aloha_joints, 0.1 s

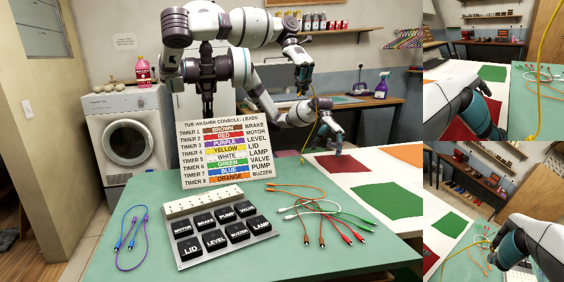R joints 131 -4 -92 96 76 -91 101, 565 322 385, -1 0 -100, 100 -1 -1, 0, tips 22 44 153, 25 71 155, 9 55 79. L joints 0 31 36 125 51 -74 32, 502 496 79, 24 -44 -87, -88 -48 0, 62, tips 25 -4 154, 21 -119 154, 9 -54 93. Torso joints 509. Base. Camera 1442 -127 536, -93 8 -35, 11 99 -7
[0.007, 0.534, 0.627, 2.179, 0.892, -1.290, 0.558, 0.52, 0.025, -0.004, 0.154, 0.021, -0.119, 0.154, 0.009, -0.054, 0.093, 2.285, -0.075, -1.598, 1.675, 1.320, -1.590, 1.759, 0.00, 0.022, 0.044, 0.153, 0.025, 0.071, 0.155, 0.009, 0.055, 0.079, 0.509, 0.000, 0.000, 0.000]

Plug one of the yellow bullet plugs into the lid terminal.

[0.006, 0.534, 0.628, 2.179, 0.893, -1.290, 0.558, 0.69, 0.023, 0.012, 0.152, 0.022, -0.127, 0.154, 0.009, -0.054, 0.092, 2.285, -0.075, -1.598, 1.676, 1.320, -1.590, 1.760, 0.00, 0.025, 0.063, 0.147, 0.027, 0.053, 0.147, 0.009, 0.055, 0.079, 0.509, 0.000, 0.000, 0.000]
